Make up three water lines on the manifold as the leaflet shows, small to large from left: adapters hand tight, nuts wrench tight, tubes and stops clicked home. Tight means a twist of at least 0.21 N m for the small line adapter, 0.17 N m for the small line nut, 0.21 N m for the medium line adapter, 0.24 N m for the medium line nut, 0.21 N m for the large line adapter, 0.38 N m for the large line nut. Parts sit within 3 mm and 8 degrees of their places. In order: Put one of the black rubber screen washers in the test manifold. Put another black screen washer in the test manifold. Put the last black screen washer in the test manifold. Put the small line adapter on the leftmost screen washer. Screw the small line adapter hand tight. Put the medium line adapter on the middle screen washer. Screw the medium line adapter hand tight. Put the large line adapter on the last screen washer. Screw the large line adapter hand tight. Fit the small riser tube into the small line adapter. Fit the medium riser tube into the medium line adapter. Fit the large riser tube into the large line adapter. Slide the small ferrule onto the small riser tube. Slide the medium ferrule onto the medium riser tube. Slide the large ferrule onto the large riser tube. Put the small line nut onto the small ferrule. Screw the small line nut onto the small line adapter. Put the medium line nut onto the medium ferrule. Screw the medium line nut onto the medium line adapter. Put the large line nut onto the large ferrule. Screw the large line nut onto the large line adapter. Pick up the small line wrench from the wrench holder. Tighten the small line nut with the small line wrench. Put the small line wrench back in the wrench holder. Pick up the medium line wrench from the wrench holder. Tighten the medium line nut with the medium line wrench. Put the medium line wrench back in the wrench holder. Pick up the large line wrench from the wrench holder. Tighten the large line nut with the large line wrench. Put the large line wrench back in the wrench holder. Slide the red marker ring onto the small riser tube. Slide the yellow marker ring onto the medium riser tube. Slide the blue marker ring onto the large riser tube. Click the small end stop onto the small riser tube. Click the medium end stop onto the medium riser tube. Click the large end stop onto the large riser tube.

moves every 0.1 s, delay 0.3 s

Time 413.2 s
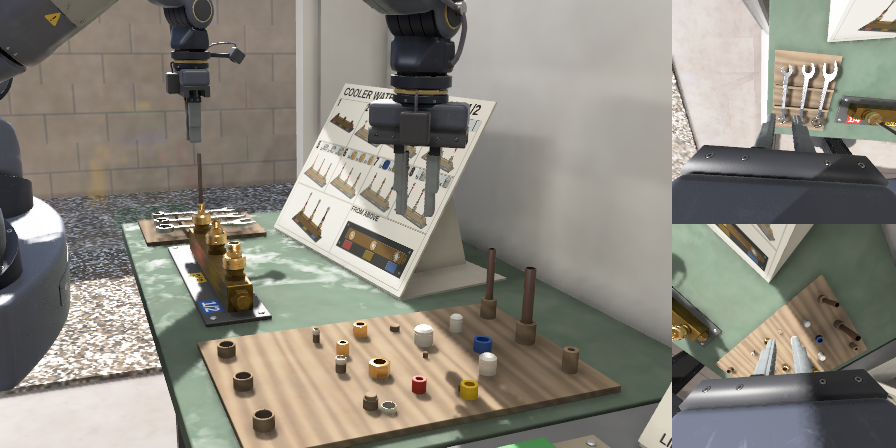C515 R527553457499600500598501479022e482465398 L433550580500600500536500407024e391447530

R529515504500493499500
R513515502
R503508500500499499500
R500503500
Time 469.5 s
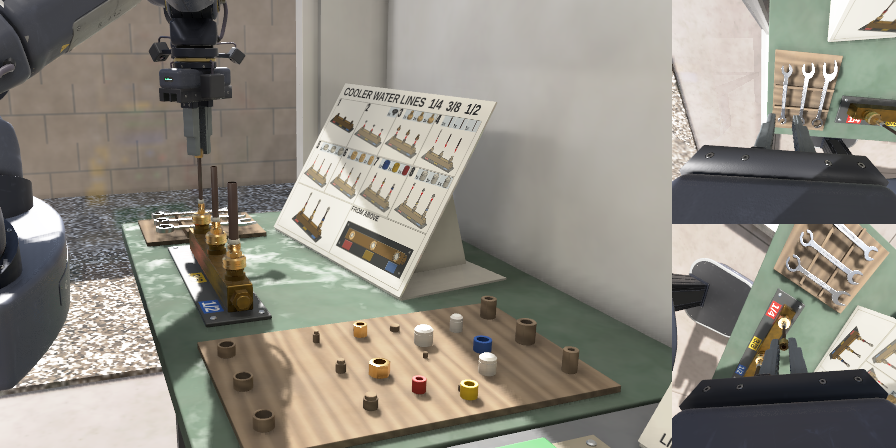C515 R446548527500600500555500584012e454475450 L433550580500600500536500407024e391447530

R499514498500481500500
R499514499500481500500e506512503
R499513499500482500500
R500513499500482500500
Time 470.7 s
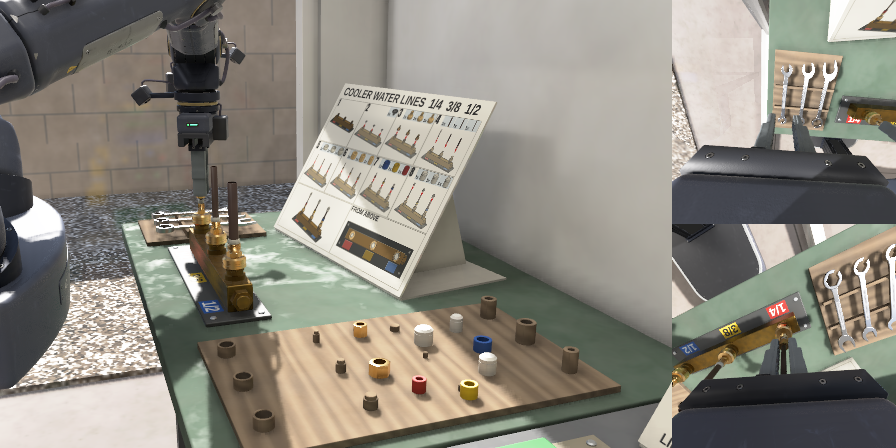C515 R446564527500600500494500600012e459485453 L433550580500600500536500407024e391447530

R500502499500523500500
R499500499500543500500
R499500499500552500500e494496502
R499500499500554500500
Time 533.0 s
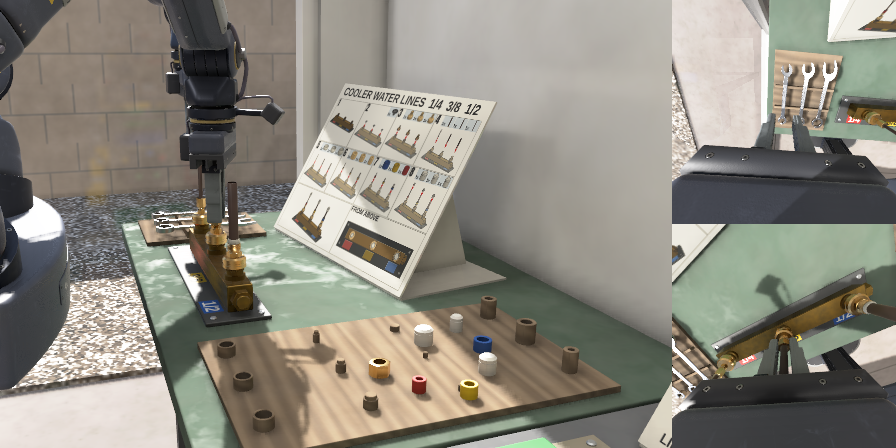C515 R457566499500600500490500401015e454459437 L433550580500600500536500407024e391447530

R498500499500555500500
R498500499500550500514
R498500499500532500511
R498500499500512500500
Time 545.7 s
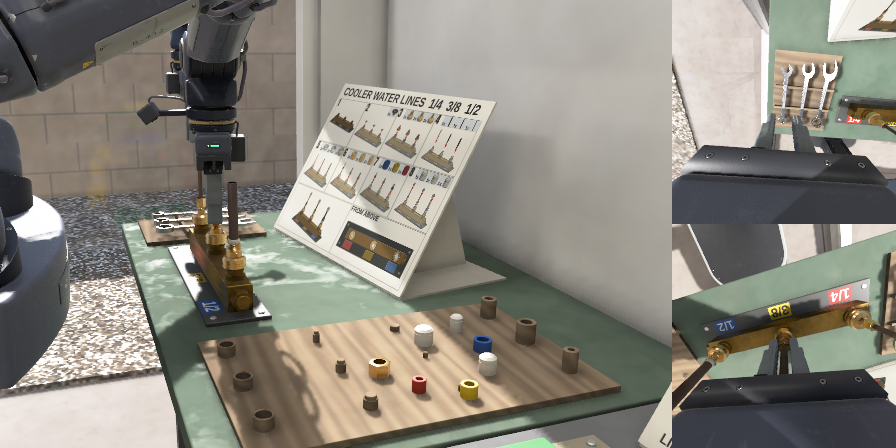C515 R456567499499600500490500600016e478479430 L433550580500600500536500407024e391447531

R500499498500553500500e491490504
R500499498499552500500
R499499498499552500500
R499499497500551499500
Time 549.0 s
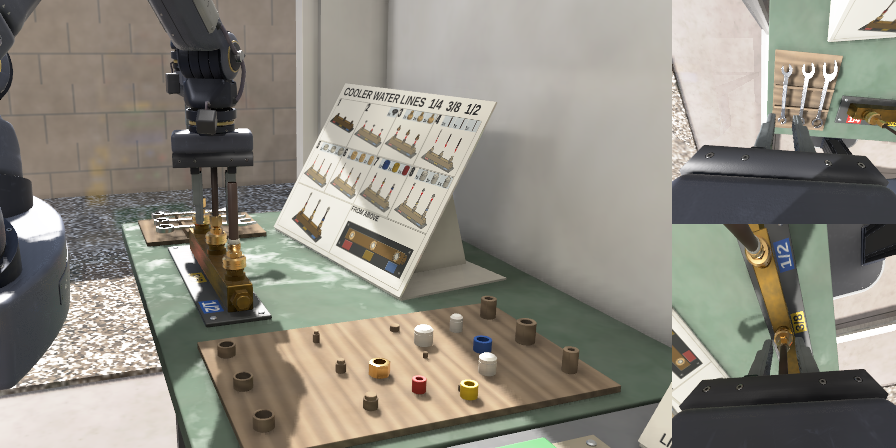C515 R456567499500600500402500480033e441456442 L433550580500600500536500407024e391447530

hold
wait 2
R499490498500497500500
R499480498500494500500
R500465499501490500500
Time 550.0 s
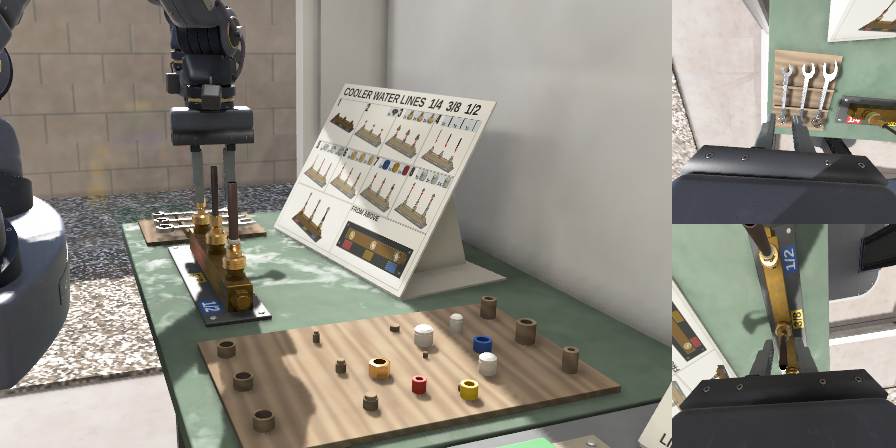C515 R457556499500600500405500469030e441453439 L433550580500600500536500407024e391447530

R507460489500482500500
R514480479499482500500
R520499470499482500500
R524514463500482500500e519497475
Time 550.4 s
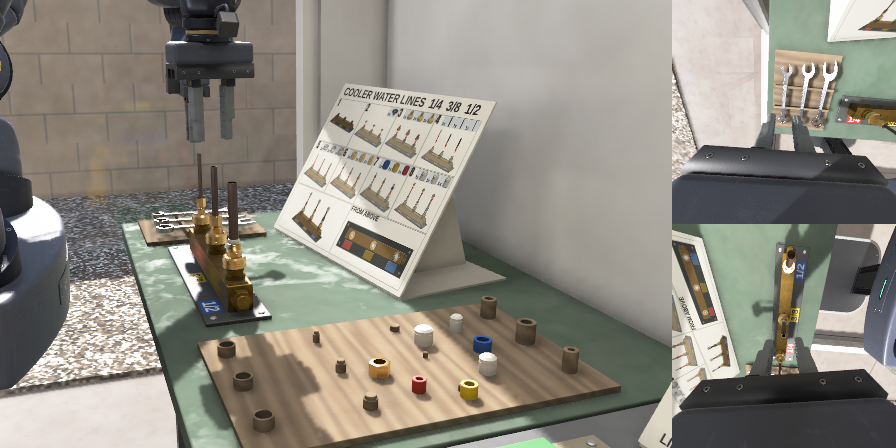C515 R457535498500600501416500445030e441445429 L432550580500600499536500407024e391447530

R526521460500483500500
R528524458500483500500
R527524459500483500500
R527524458500483500500
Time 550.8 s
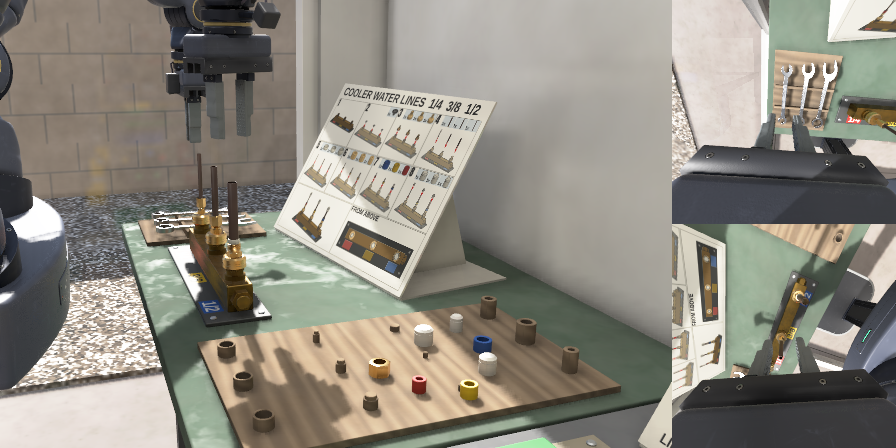C515 R467536485500600500434500425033e446442419 L433550580500600499536500407024e391447530

R528525457500482500500
R529525457500482500500
R528524458500483500500
R527523459500483500500
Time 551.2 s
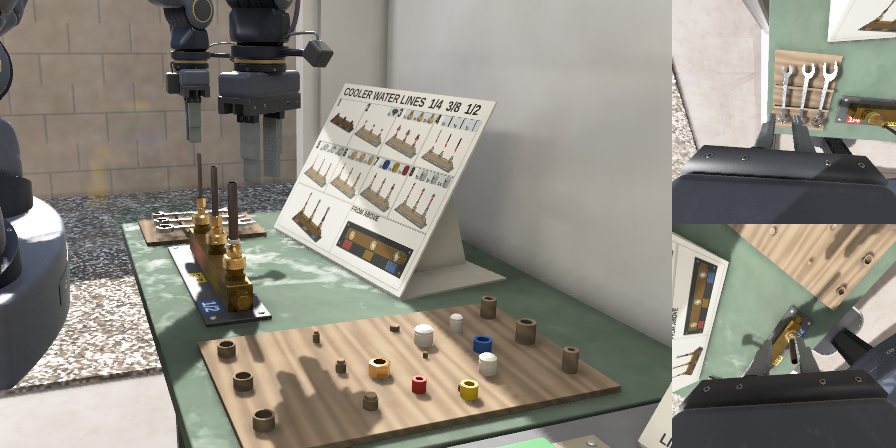C515 R479547468500600500455500411033e454443409 L433550580500600499536500407024e391447530

R527524459500483500500
R528525458500483499500
R528525459500482499500
R528524458500482500500e521516477
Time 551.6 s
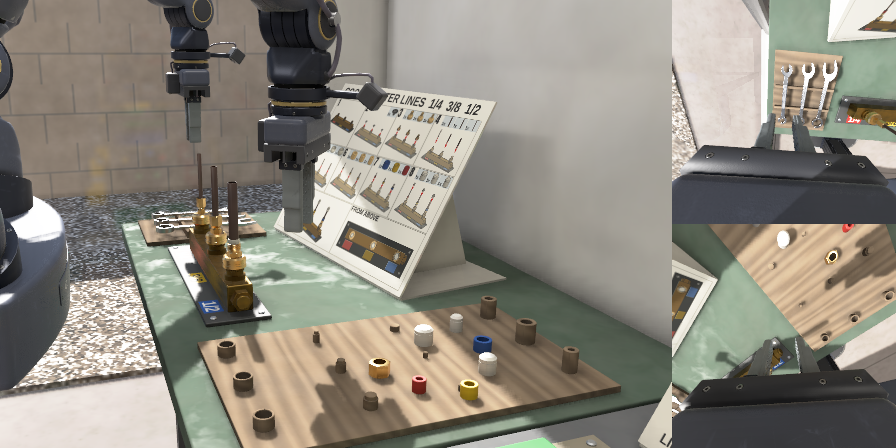C515 R491557450499600500480500402033e462446400 L433550580500600499536500407024e391447530

R527523459500483500500e521518476
R526525461500484499500
R524526464500485499500
R515522477500490500500
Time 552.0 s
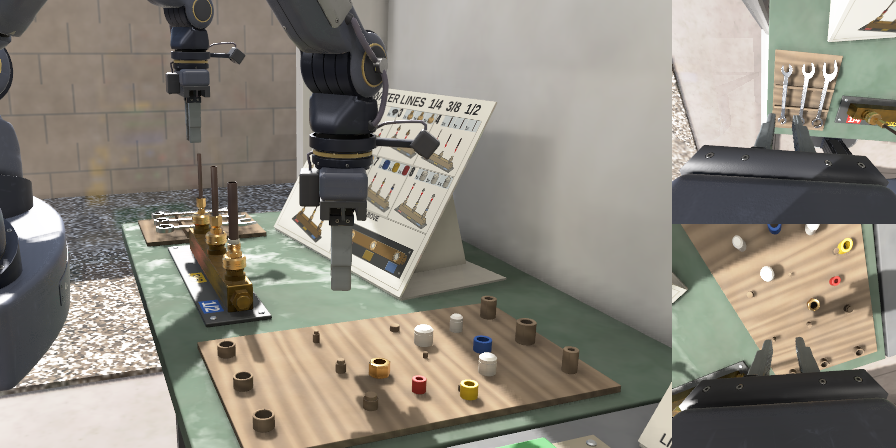C515 R504568433499600500506500400033e470451391 L433550580500600500536500407024e391447531

R506518489
R501510497
R500502499500500499500
hold
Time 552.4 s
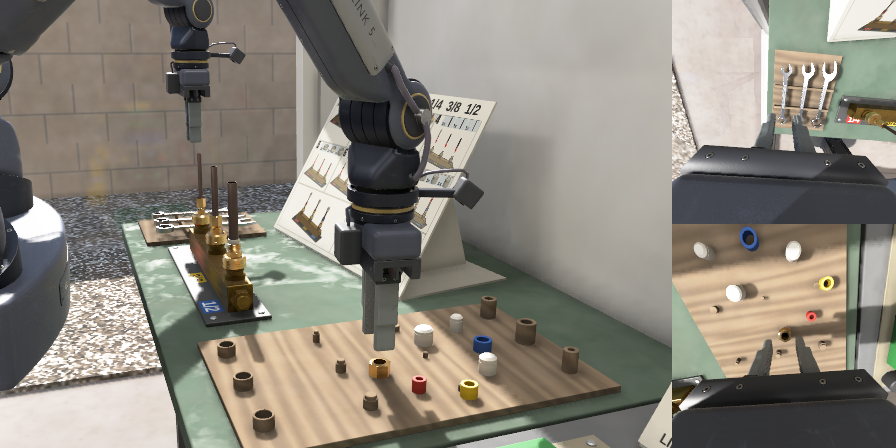C515 R512579421499600500524500403033e478459384 L433549580500600500536500407024e391447531

hold
hold
hold
R500500500
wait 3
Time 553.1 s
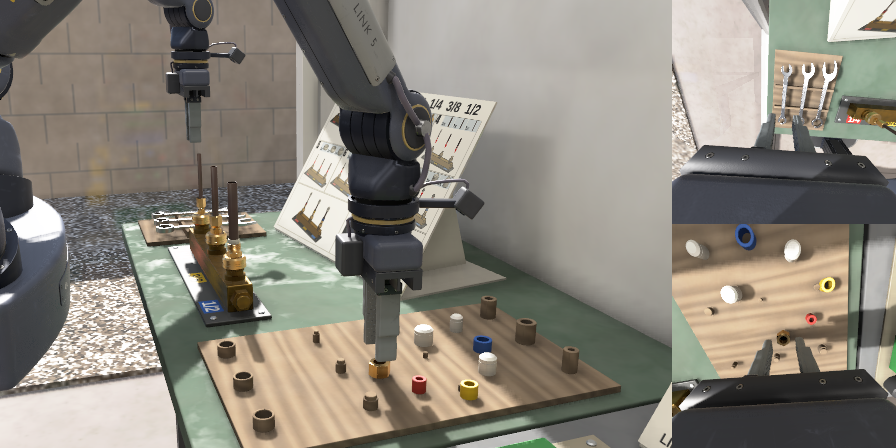C515 R513580420500600500524500403033e479460384 L433549580500600500536500407024e391447530

R499504500
R499510500
R499512499500501500500
R500511499
R500506500
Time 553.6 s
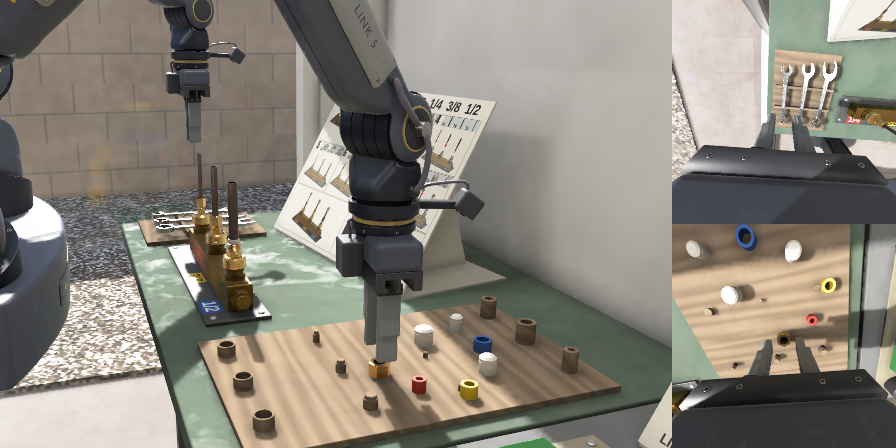C515 R513581421500600500524500403033e480461385 L433549580500600500536500407024e391447530

R499502499
hold
R499499499500500500483
hold
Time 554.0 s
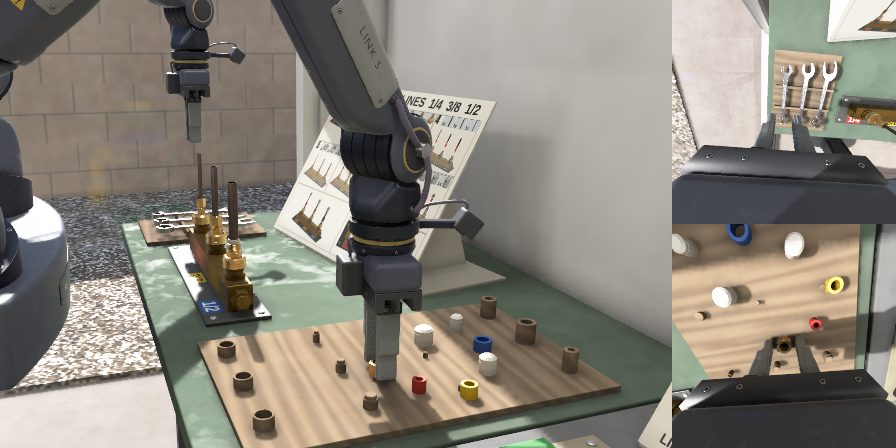C515 R513586421500600500524500403033e482464386 L433550580500600500536500407024e391447530

hold
hold
hold
hold
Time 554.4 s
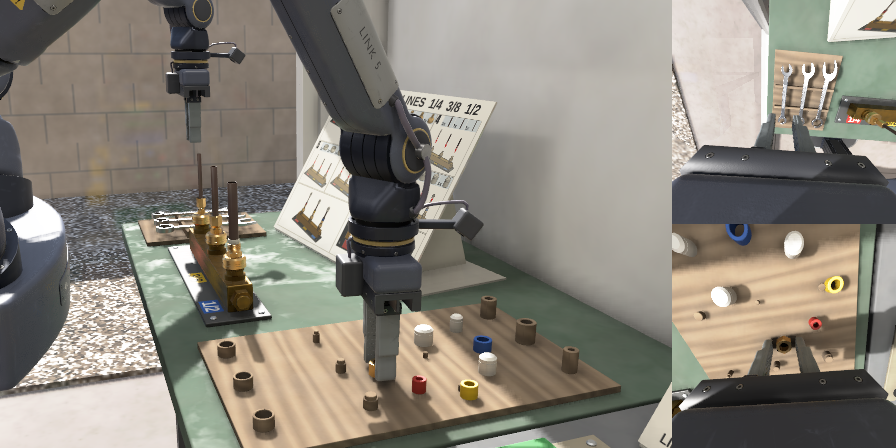C515 R513586421500600500524500403030e482464386 L433550580500600500536500407024e391447530

hold
R499500499500500500494
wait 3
R499491500
R498481501500498500500
R494469506500494500500
R489463512500489500500
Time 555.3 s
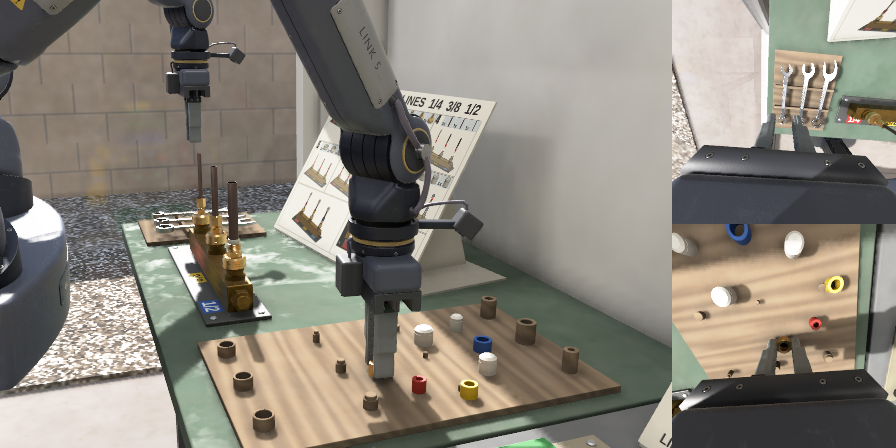C515 R513586421500600500524500403020e482464386 L433550580500600500536500407024e391447530

R485467516500485500500
R482475519500482500500
R481481520500480500500
R481484520500480500500
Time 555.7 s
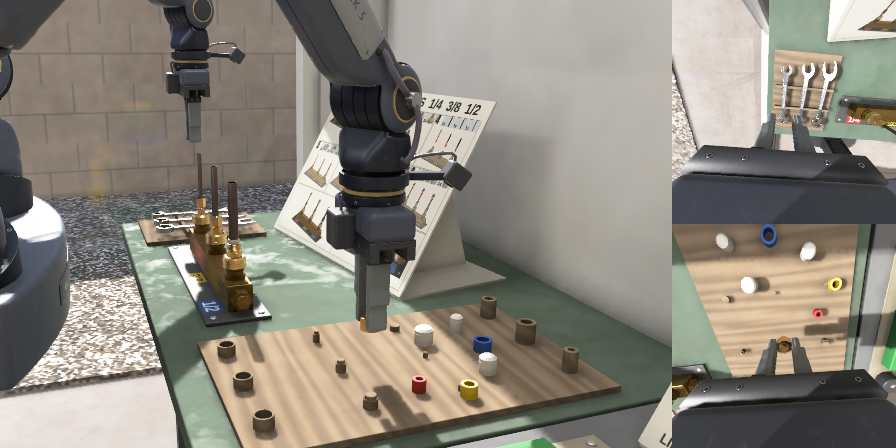C515 R510572424500600500535500406020e476457384 L433549580500600500536500407024e391447530

R481484521500481500500
R481485521500481500500
R481485520500480500500
R481485520500480501500e498498502
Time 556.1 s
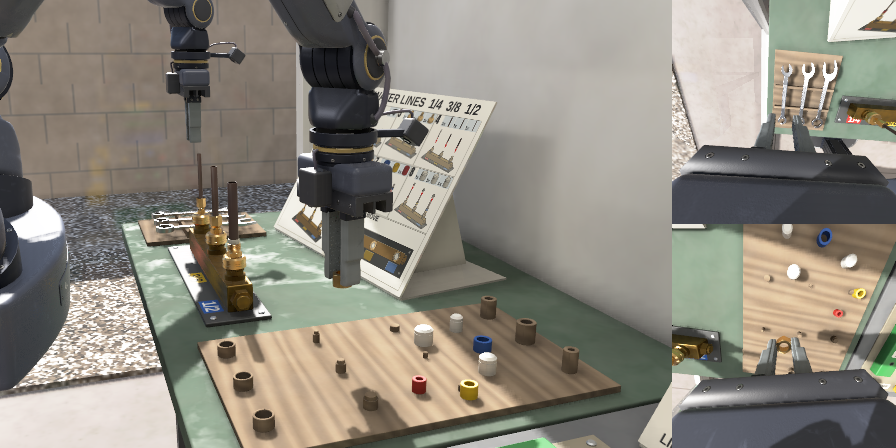C515 R502564433500600500560500420020e471452385 L433550580500600500536500407024e391447530

R481485520500481501500e499499502
R482485520500481500500
R481485520500481500500
R481485520500481500500
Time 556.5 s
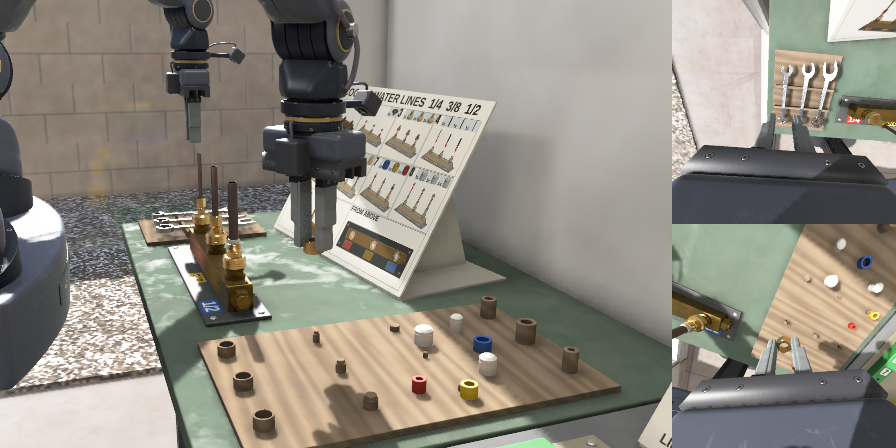C515 R494558442500600500581500441020e469450386 L433550580500600500536500407024e391447531

R481485520500480500500
R481485520501480500500
R481485520501481500500
R482485520500481500500
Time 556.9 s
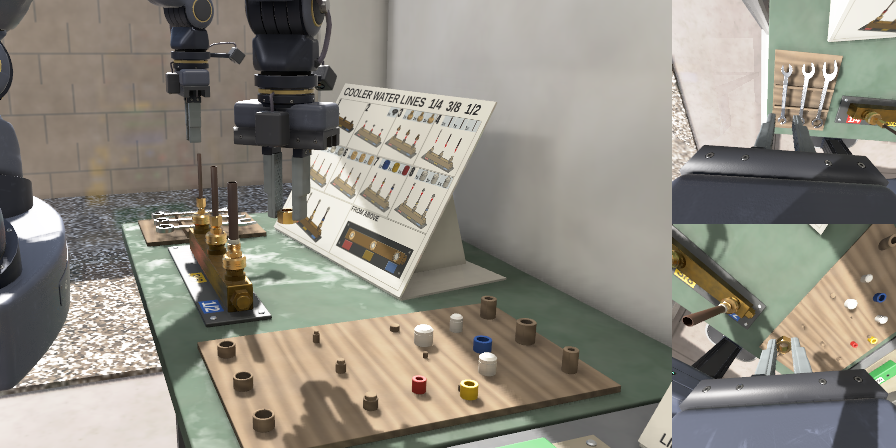C515 R486552451500600499594500466020e468449389 L433550580500600500536500407024e391447530

R482485520500481500500
R481485520500481500500
R481485520500480500500
R481485519500481501500
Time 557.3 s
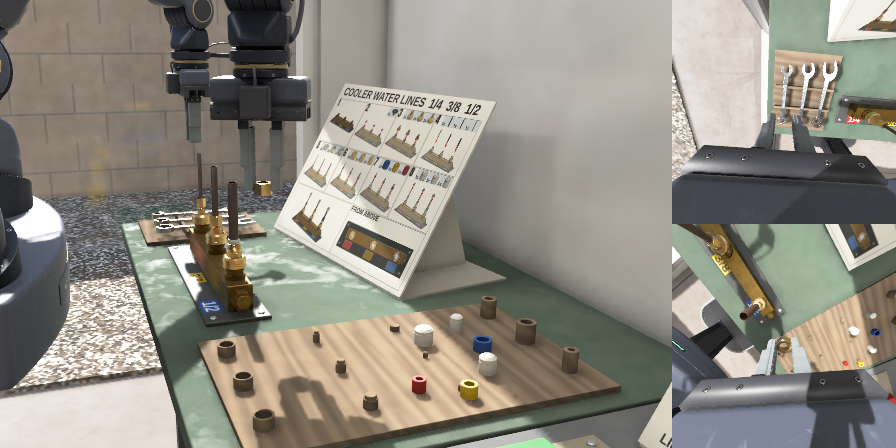C515 R478546460500600500600500495020e467448392 L433550580500600500536500407024e391447530

R485487516500484501500
R488490513500487500500
R493494507501493500500
hold
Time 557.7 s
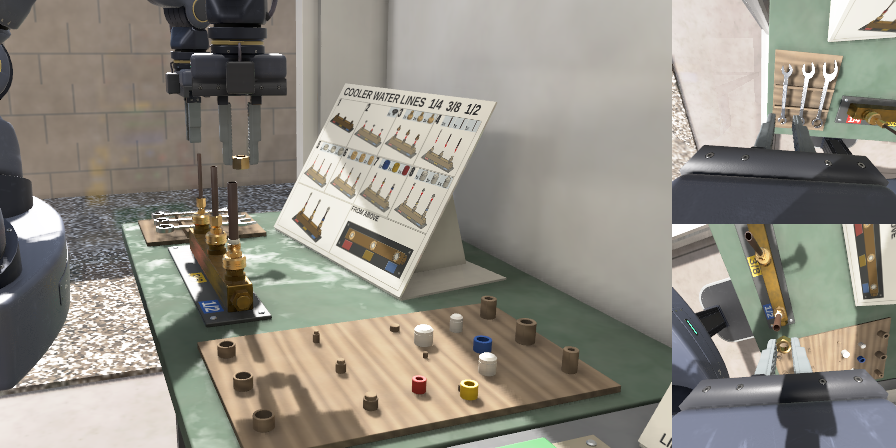C515 R470539469500600500597500523020e466448397 L433550580500600500536500407024e391447530

hold
hold
hold
hold
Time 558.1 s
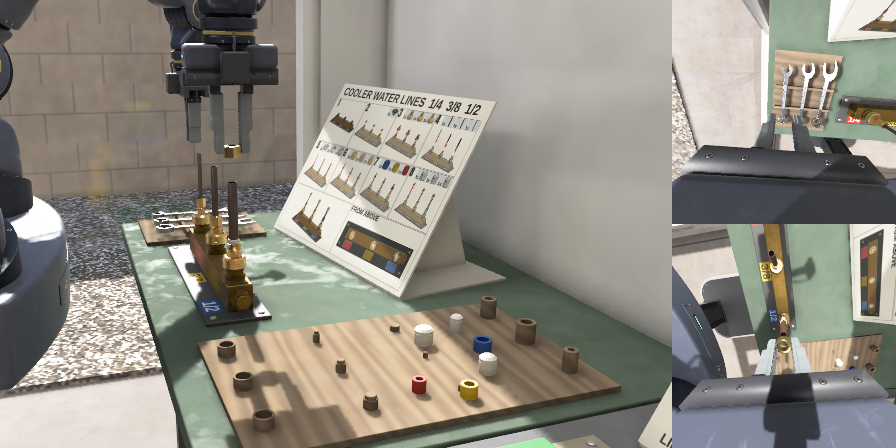C515 R468537472500600500595500532020e466449399 L433550580500600500536500407024e391447530

R499500498
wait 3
R499504498
R499510498
R499515499
R499517499
R499515499
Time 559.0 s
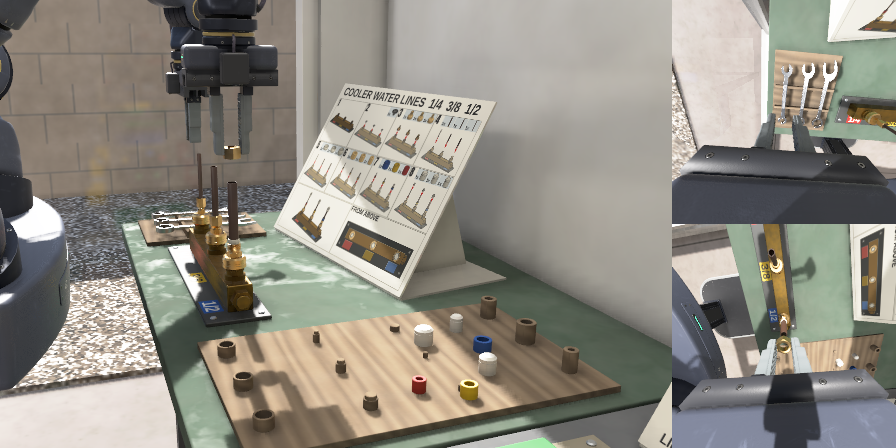C515 R468538471500600500595500532020e466449399 L433550580500600500536500407024e391447530

R499511498
R500510498
R500510499500499499500e506506504
R499509499500494500500
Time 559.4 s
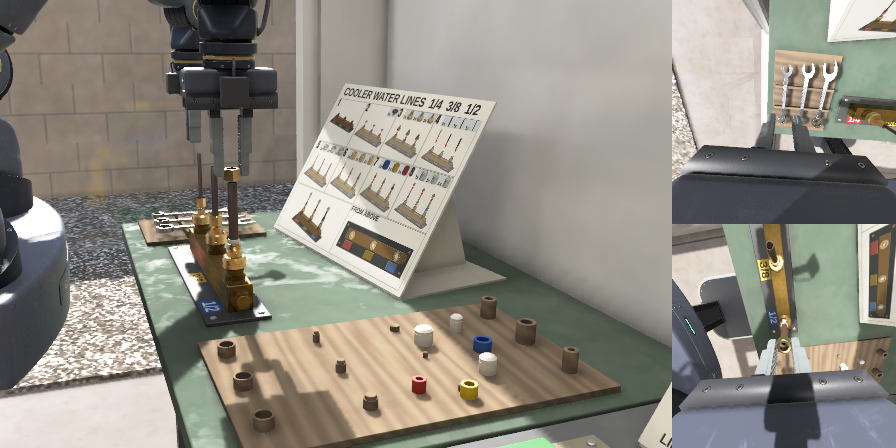C515 R467545472499600500595500532020e468451401 L433550580500600500536500407024e391447530

R499507499500489500500
R500507499500485500500
R499507499500483500500
R499507499500482500500
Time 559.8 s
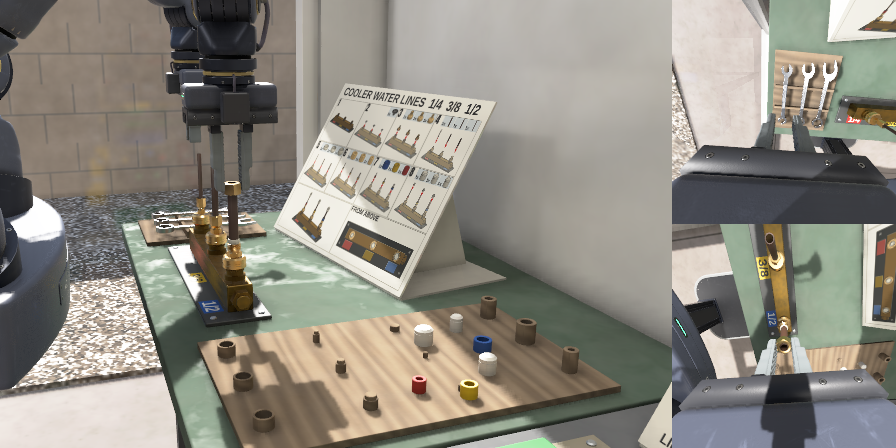C515 R467550471500600500594500535020e470453403 L433550580500600500536500407024e391447530

R500508498500482500500
R499508498500482500500
R499507499501482500500
R499507499501482500500
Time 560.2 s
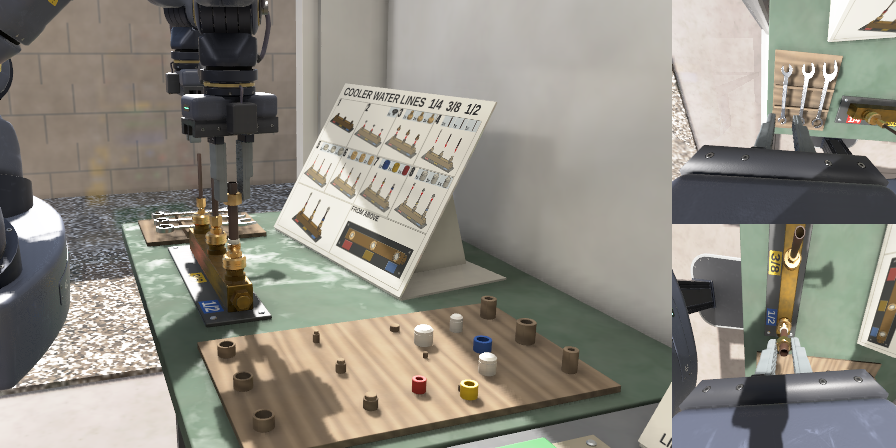C515 R467553471500600500582500557020e473456403 L433550580500600500536500407024e391447531

R500508499500482500500
R500508499500482500500
R500507499500482499500
R499507499500482499500
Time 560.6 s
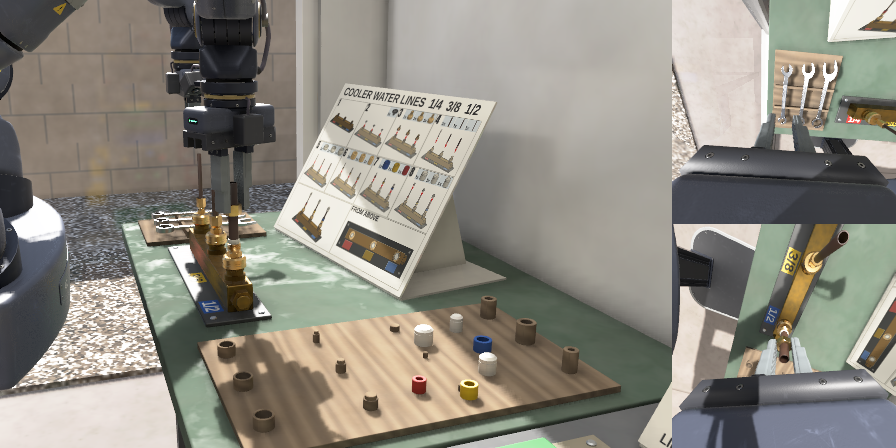C515 R467556471500600500564500577020e476459404 L433550580500600500536500407024e391447531

R499508499501481500500
R499508499501482500500
R500507499500483500500e508511500
R499506499500488500500
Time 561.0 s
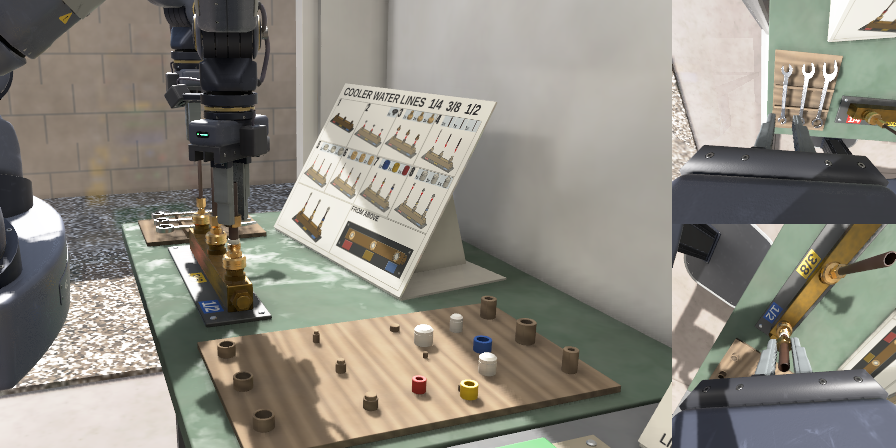C515 R467560471500600499541500591020e478462405 L433550580500600500536500407024e391447530

R499505499500493500500
R499505498
R500504499
R500506499
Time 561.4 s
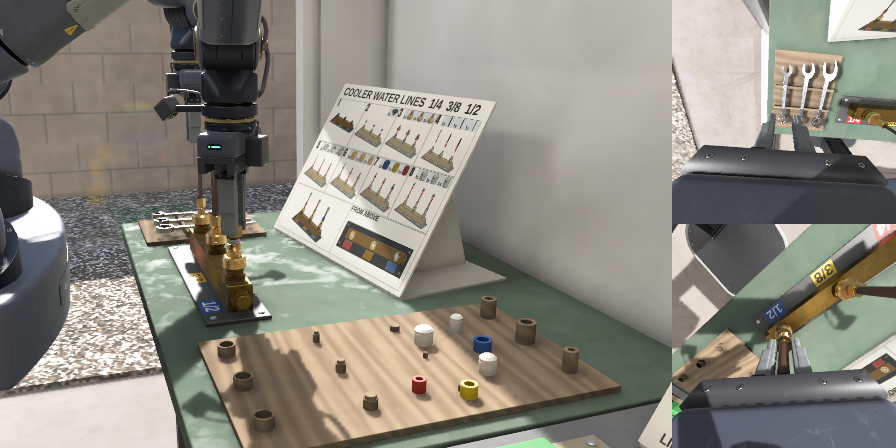C515 R467563472500600500518500598020e481466405 L433550580500600499536500407024e391447530

R499508499500504501500
R499508499501523500500
R500506499501543500500
R499499499500552500500
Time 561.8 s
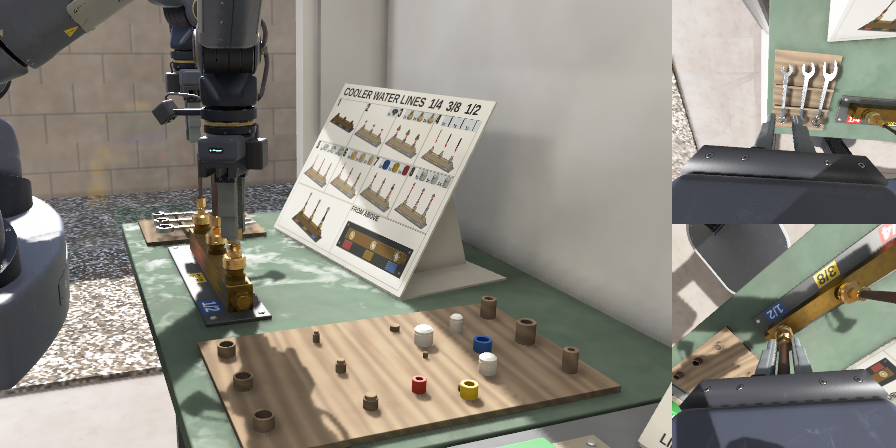C515 R467564471501600499515500599020e481466405 L432549580500600500536500407024e391447531

R500499499500555500500
R500499499500555500500e489489507
R500499499500554500500
R499500499500554500500
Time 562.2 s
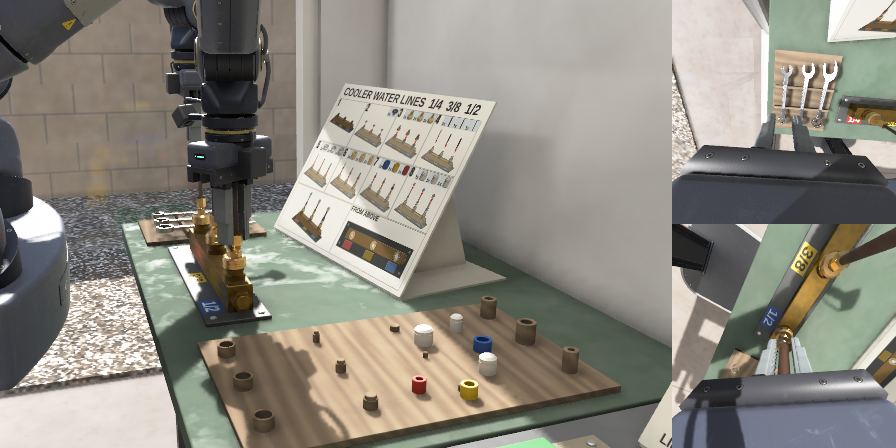C515 R467566471500600500562500579020e478463408 L433550580500600500536500407024e391447530

R499500499500554500500
R499500499500554500500
R499500499500553500500e487492508
R499500499500555500500
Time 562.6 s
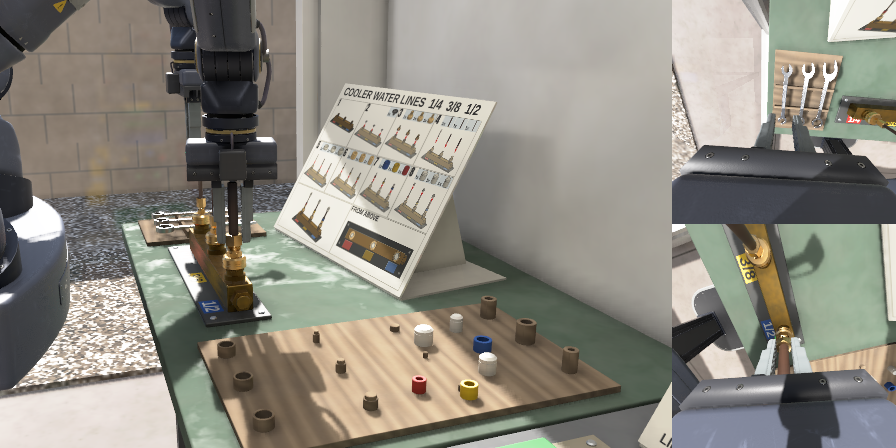C515 R467566471500600500600500509020e473458411 L433550580500600500536500407024e391447530

R499500499500555500500
R499500499500554500500
R499500499500555500500
R499500499500554500500
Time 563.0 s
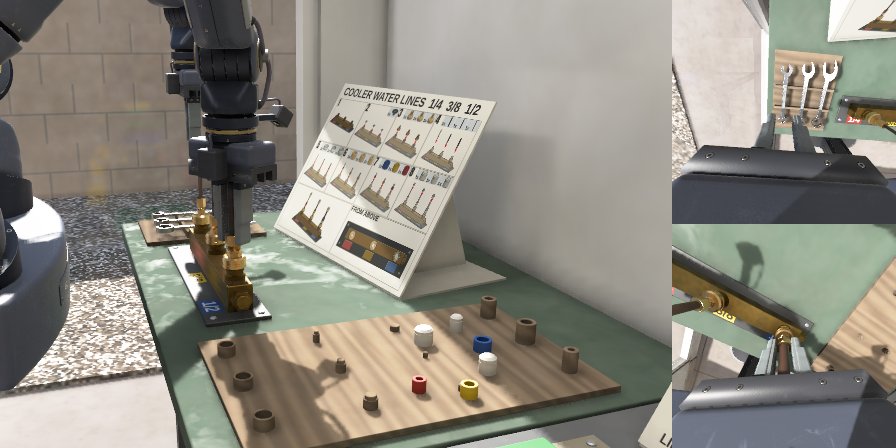C515 R468566471500600500575500434020e466454414 L433550580500600500536500407024e391447530

R499500499500554500500e486494510
R499500499500554500500
R499500499500555500500
R499500499500555500500
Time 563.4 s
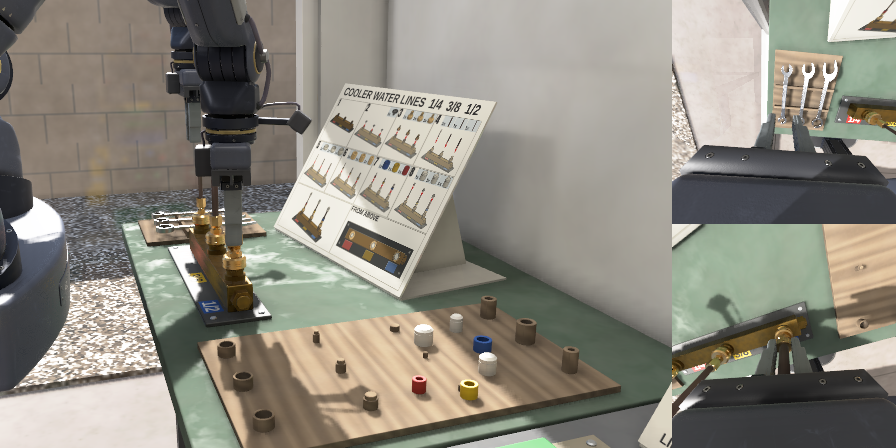C515 R468566471500600500504500400020e458450419 L433550580500600500536500407024e391447530

R499500499500554500500
R499500499500554500500
R499500499500551500500
R499500499500532500500
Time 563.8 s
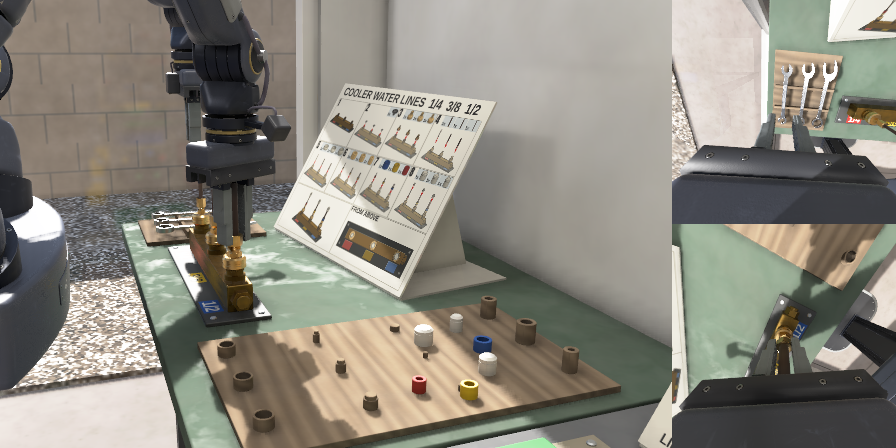C515 R468566471500600500430500428020e451447424 L433550580500600500536500407024e391447531

hold
R499500499500501500500
R499500499500500500500
hold
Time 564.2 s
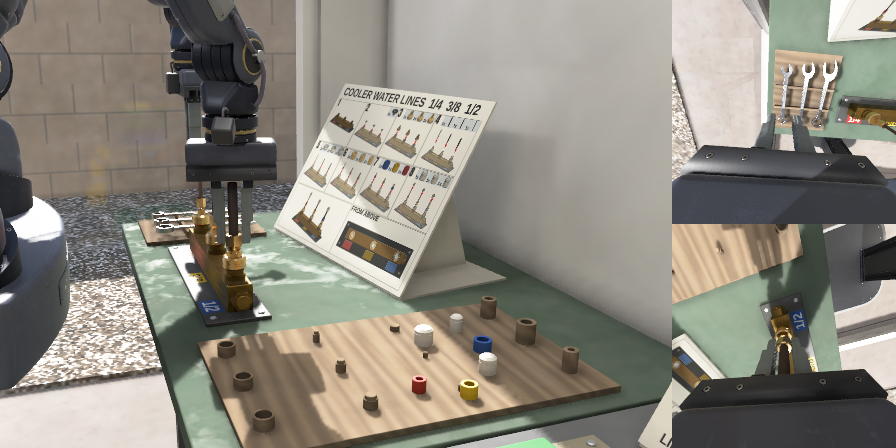C515 R467566471500600500401500488020e444446428 L433550580500600500536500407024e391447530

R499500499500500500515
R499500499500500500511
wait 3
R500499499
R500499499500496500500
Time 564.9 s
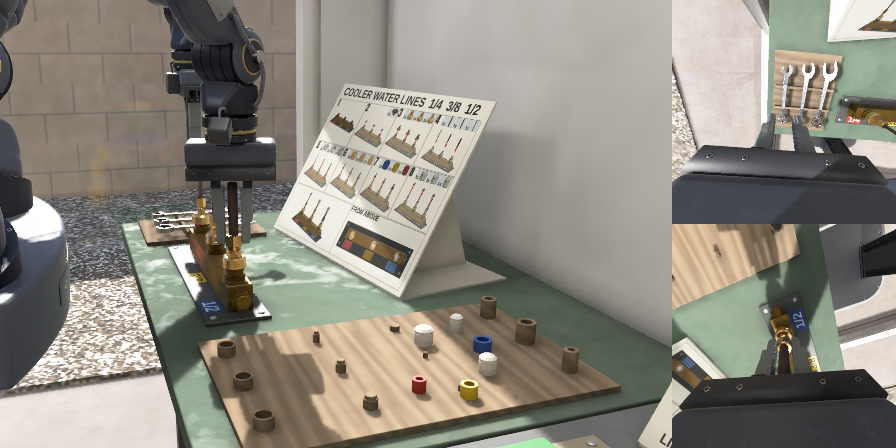C515 R467566471500600500401500489021e443446428 L433550580500600500536500407024e391447530

R500499499500478500500e512501493
R500499499500458500500
R500498499500447500500
R499499499500446500500
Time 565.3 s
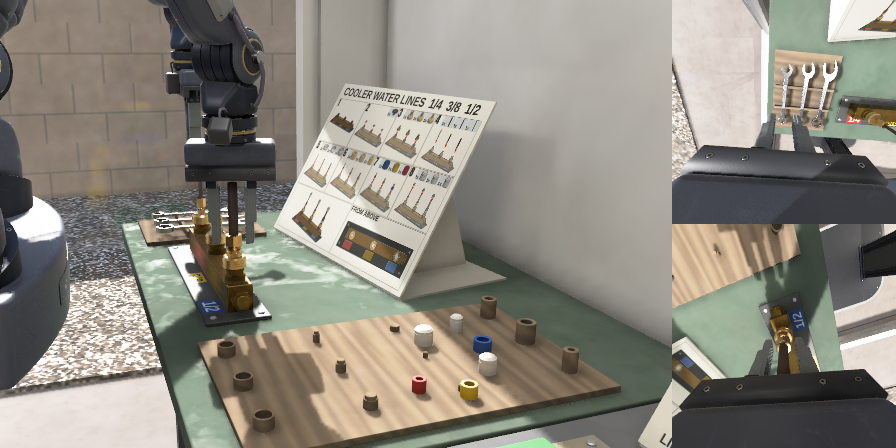C515 R467566471500600500401500487031e444446428 L433550580500600500536500407024e391447530

R499499498500446500500
R500500498500446500500
R500499499500446500500
R500499499500446501500e521509487
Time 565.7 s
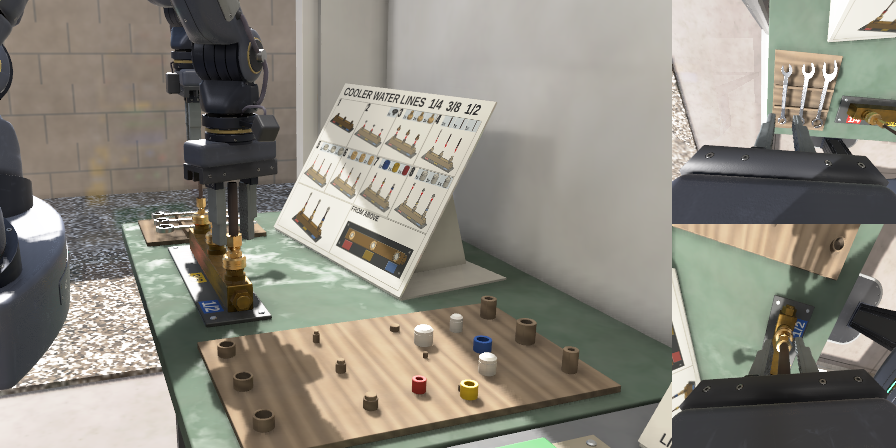C515 R467566472500600500433500426031e451447424 L433550580500600500536500407024e391447530

R499499499500447501500
R499500499500446500500
R499500499501446500500
R499500498500447500500
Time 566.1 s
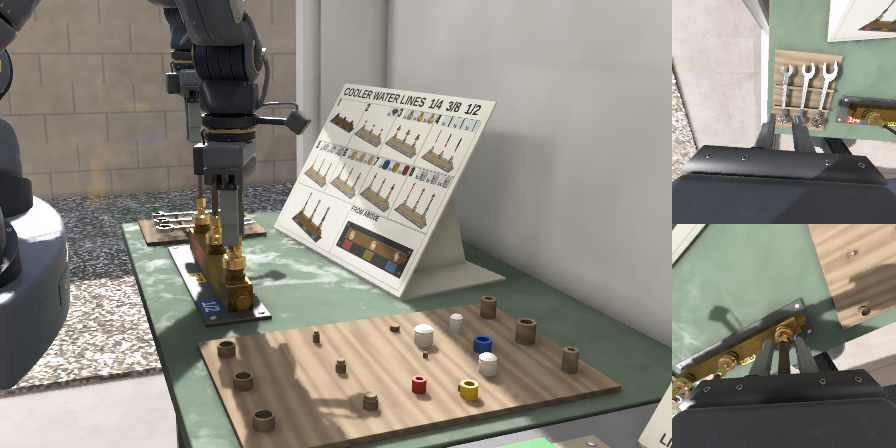C515 R467566471500600500507500400031e459450419 L432550580500600499536500407024e391447530

R500500498500446500500
R500500499500446500500e518512491
R500499499500447500500
R499499499500447500500
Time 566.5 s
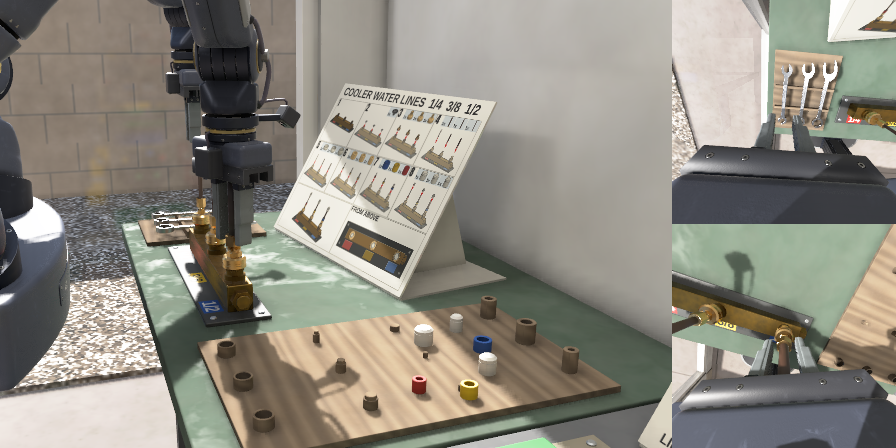C515 R467566471500600500577500436031e466454414 L433550580500600500536500407024e391447530

R499500499500445500500
R499500499500445500500
R500499499500446500500e515515492
R500499499500447500500
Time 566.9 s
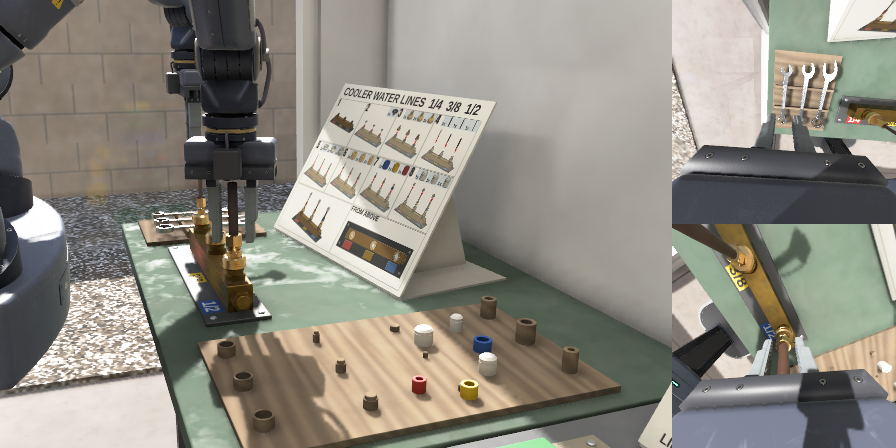C515 R467566471500600500599500510031e473458411 L433550580500600500536500407024e391447530

R500500499501447500500
R499500499501446500500
R499500499500445500500
R499499499500446500500
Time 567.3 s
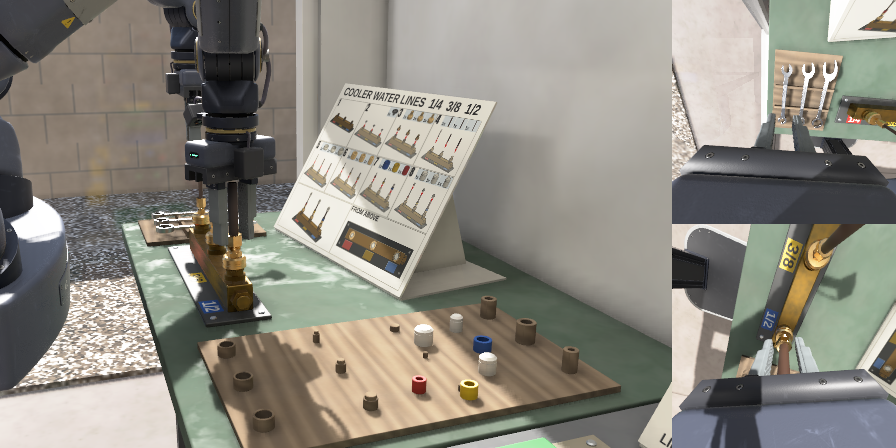C515 R468566471500600499561501579031e479464407 L433550580500600499536500407024e391447530

R499499499500447500500e511515494
R500499499500450500500
R500500499500467500500
R499500499501488500500
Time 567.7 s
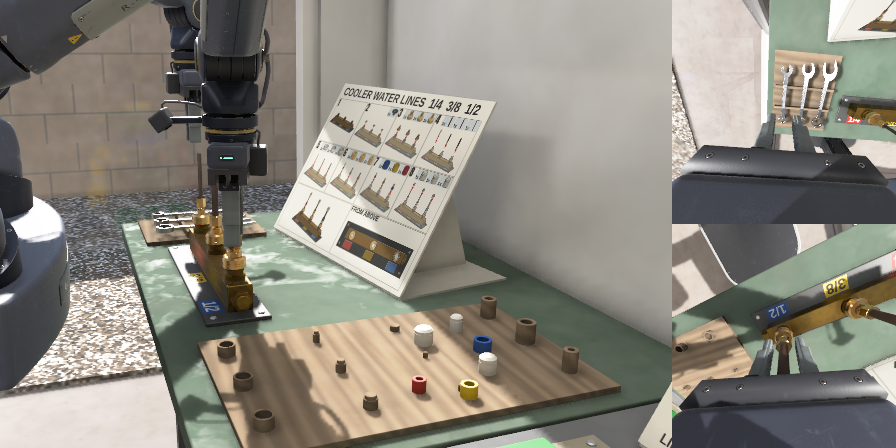C515 R467566471500600500485500599031e483469405 L433550580500600500536500407024e391447530

hold
hold
R500499499500500500484
hold
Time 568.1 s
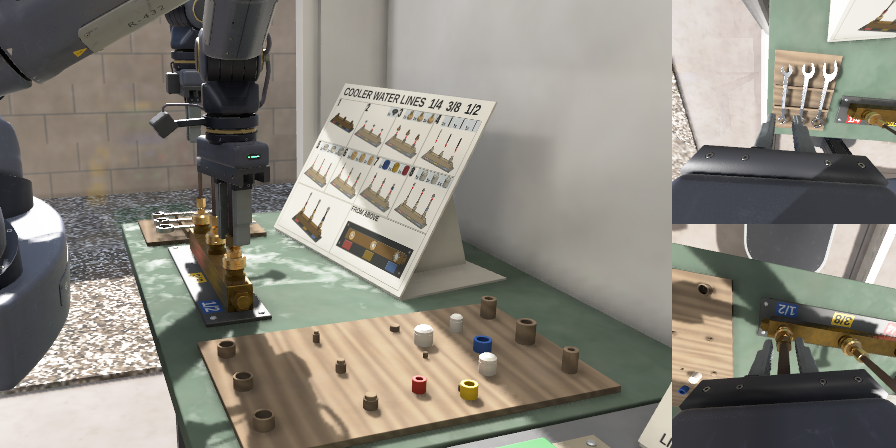C515 R467566471500600500440500580031e486473404 L433550580500600500536500407024e391447530

hold
hold
hold
hold
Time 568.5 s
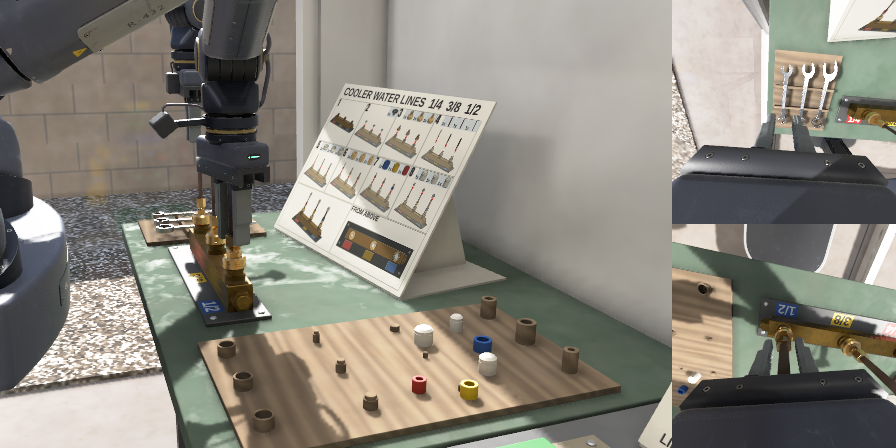C515 R468566471500600500440500580026e486473403 L433550580500600500536500407024e391447530

R499500499500504500494
R499499499500523500500
R499499498500543500500
R499499498500552500500e492489505
R499499498500554500500
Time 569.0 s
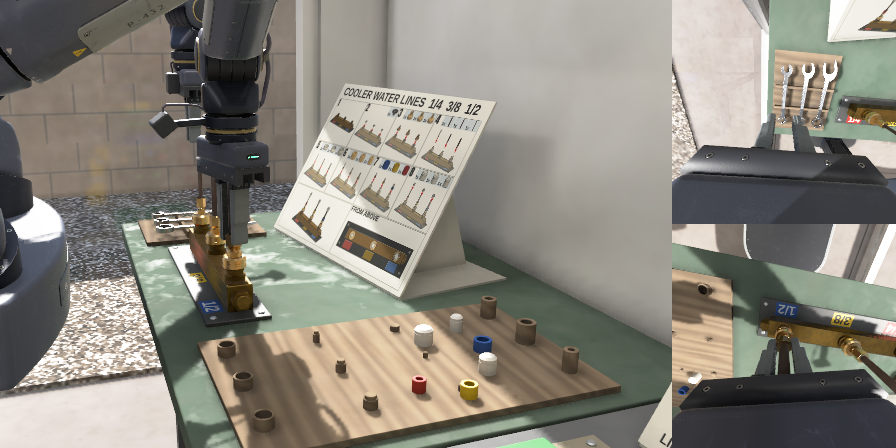C515 R468566471500600500442500582020e486473403 L433550580500600500536500407024e391447530

R499499498500555500500
R499499499499555500500
R499499499500553500500e490490507
R499500499500555500500
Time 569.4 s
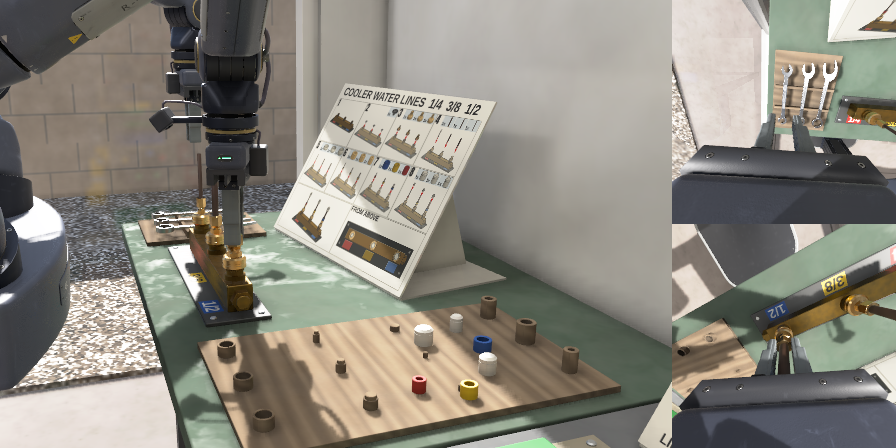C515 R468566471500600500508500600020e482468405 L433550580500600500536500407024e391447530

R499500499500554500500
R499500499500555500500
R499500499500554500500
R499500499500555500500
